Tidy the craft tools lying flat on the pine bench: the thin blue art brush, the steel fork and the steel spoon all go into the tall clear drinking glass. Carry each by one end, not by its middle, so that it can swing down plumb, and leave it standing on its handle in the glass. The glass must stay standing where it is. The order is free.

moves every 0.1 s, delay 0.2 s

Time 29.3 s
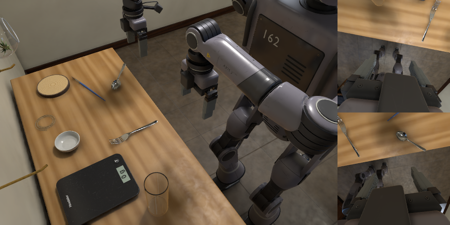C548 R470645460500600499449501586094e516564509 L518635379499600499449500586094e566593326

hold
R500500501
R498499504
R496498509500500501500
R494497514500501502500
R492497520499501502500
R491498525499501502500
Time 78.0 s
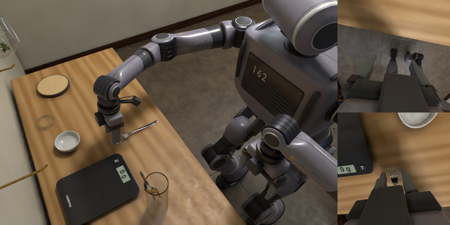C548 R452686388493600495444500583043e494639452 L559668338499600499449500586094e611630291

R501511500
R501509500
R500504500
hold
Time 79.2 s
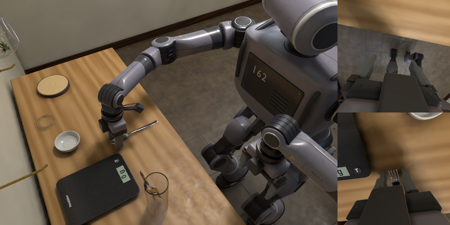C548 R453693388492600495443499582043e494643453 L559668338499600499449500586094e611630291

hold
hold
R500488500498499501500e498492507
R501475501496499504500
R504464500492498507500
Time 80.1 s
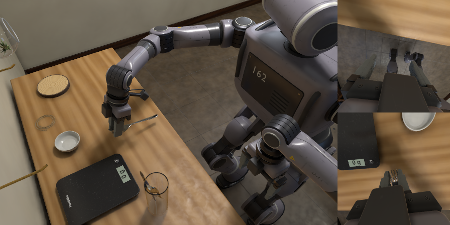C548 R455676387480596481440503580023e492638463 L559668338499600499449500586094e611630291

R514457482487496511500
R515457480487496511500
R515458478488496511500
R515459477488496511500
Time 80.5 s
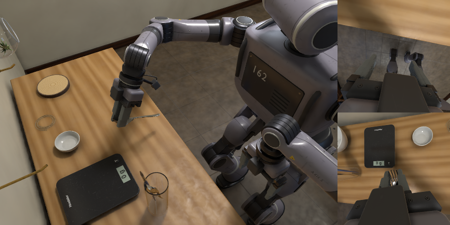C548 R462657380466586461434508575023e492632470 L559668338499600499449500586094e611630291

R516459476487496512500
R517460474487496512500
R517460473487496511500e502488491
R516460473487496511500
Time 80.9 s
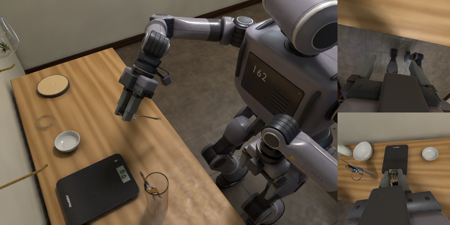C548 R469638370455569443428510569023e492629469 L559668338499600499449500586094e611630291

R517461473487495512500
R517462472487495512500
R518462471487496511500
R518462471487496511500
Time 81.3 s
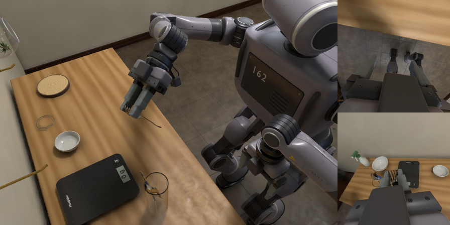C548 R477621358449548428422510562023e493624464 L559668338499600499449500586094e611630291

R517463471487496512500
R517464470487496512500e506493479
R518464469487496512500e508491477
R519465469487496511500
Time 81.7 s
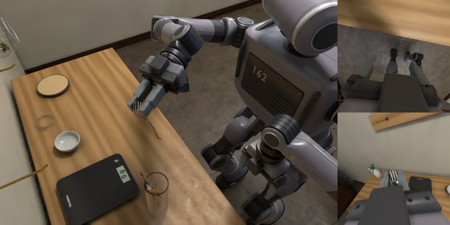C548 R484604345448524418417507555023e495622455 L559668338499600499449500586094e611630291

R517468471488496511500
R513476476490497509500
R509485482493498506500
R505493490496499503500
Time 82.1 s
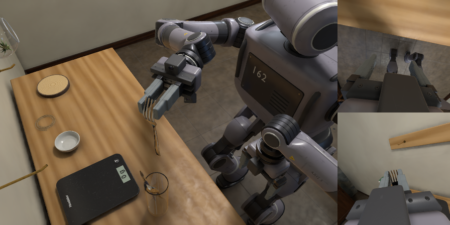C548 R492590332451500413413503549023e499619445 L559668338499600499449500586094e611630291

hold
hold
hold
hold
R502511500
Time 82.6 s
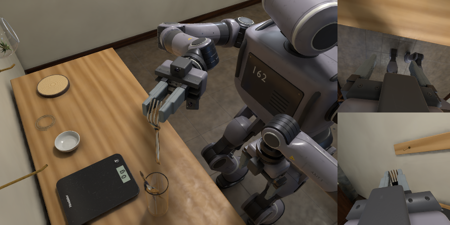C548 R494587328452493413412502548023e501620440 L559668338499600499449500586094e611630291

R505523500
R504534500e495519503
R503540500e495525503
R501544500e495529505
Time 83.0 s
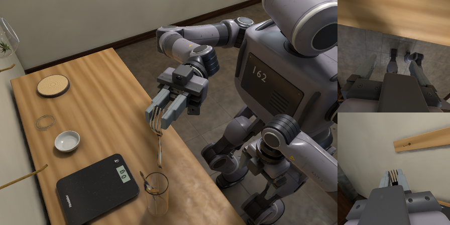C548 R496594328452493413412502548023e500624440 L559668338499600499449500586094e611630291

R500545500e496528504
R500544500e498528505
R501544500e500529503
R501544500e501529504
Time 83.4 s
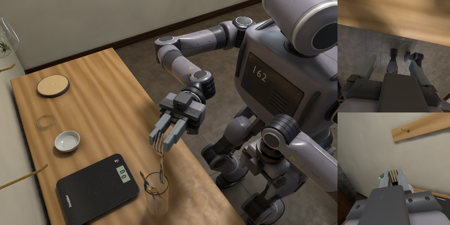C548 R496613328452493413412502548023e498635442 L559668338499600499449500586094e611630291

R501544500e502529505
R500542500e503527505
R500538500
R500529500
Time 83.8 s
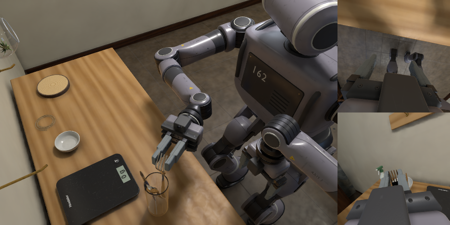C548 R496632328452493413412503548023e498648444 L559668338499600499449500586094e611630291

R500520500
R501514500
R501511500
R500506500
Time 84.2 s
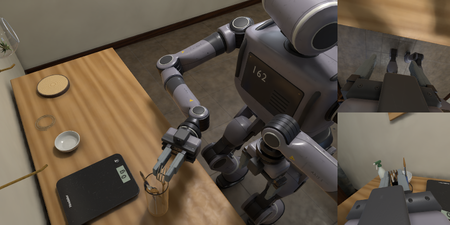C548 R496644328452493413412503548023e500657445 L559668338499600499449500586094e611630291

hold
hold
R500500500501500500517
hold
hold
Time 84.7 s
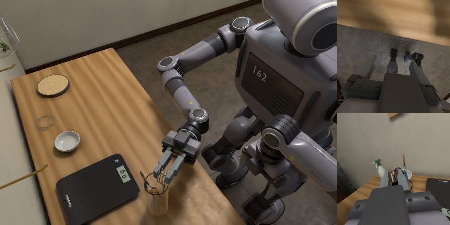C548 R496646328452493413412503548023e501659445 L559668338499600499449500586094e611630291

hold
hold
hold
hold
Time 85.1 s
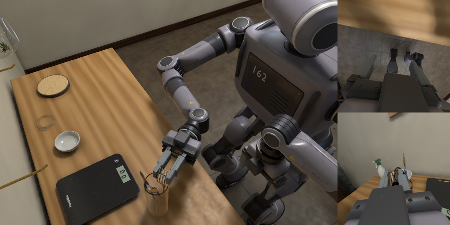C548 R496646328452493413412502548040e500659445 L559668338499600499449500586094e611630291

hold
hold
hold
hold
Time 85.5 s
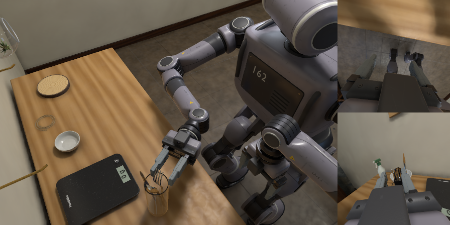C548 R496646328452493413412502548040e500659445 L559668338499600499449500586094e611630291

hold
hold
hold
hold
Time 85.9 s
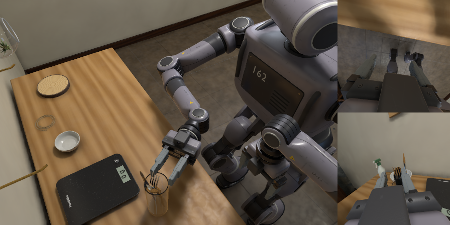C548 R496646328452493413412502548040e500659445 L559668338499600499449500586094e611630291

hold
R504496508
R509491517e494495512
R513486525e492493517
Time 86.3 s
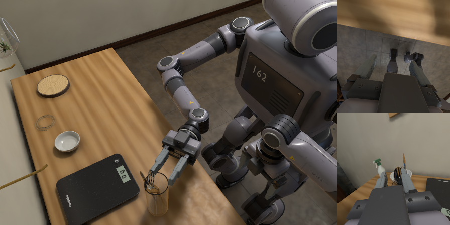C548 R496646328452493413412502548040e500659445 L559668338499600499449500586094e611630291

R514484531e492494520
R512485535e491493525
R508489536499500500540e493496527
R501495529499500500540e495499526
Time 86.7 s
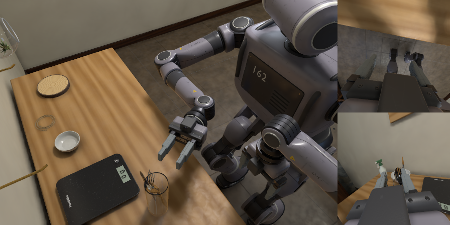C548 R501641339452493413412502548040e497657452 L559668338499600499449500586094e611630291

R496500520500500500540
R496502510500500500540
R499501503500500500521
R500500499
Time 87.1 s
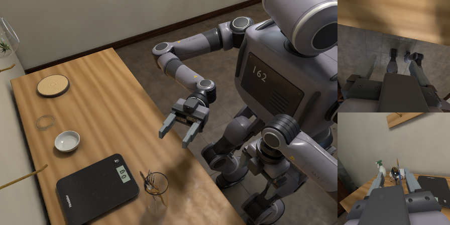C548 R502638351452493413412502548073e495656463 L559668338499600499449500586094e611630291

R500500499
hold
hold
hold
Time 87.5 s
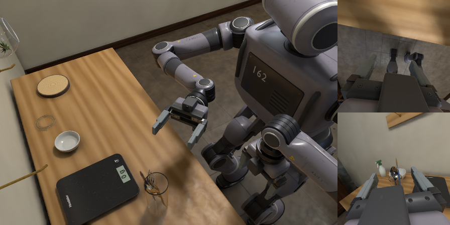C548 R502638352452493413412502548094e495656464 L559668338499600499449500586094e611630291

hold
hold
hold
hold
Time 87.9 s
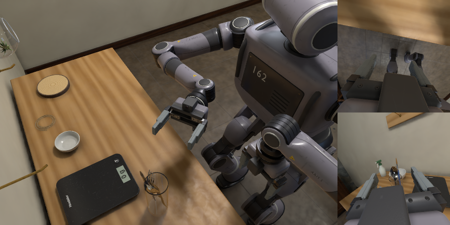C548 R502638352452493413412502548094e495656464 L559668338499600499449500586094e611630291

hold
hold
hold
hold
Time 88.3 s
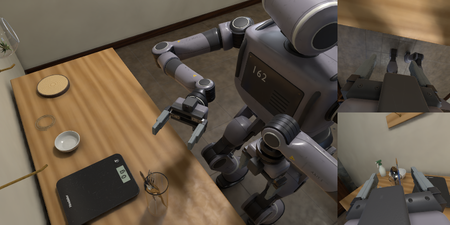C548 R502638352452493413412502548094e495656464 L559668338499600499449500586094e611630291

done
